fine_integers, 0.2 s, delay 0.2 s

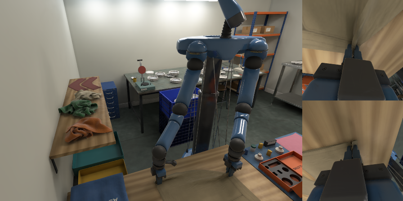R 567 -528 815, 0 0 -100, -96 -27 0, 7. L 546 -88 816, 1 -1 -100, -95 -30 0, 10. Base. Camera 1239 -603 1676, -90 5 -44, 6 100 -2
56707,-52784,81479,-24987,18970,-32,714,54639,-8756,81604,25349,-18535,126,995,0,0,0

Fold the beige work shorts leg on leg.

56581,-52820,81125,-25002,19006,33,756,54624,-8653,81287,25350,-18535,-13,495,-5,12,1
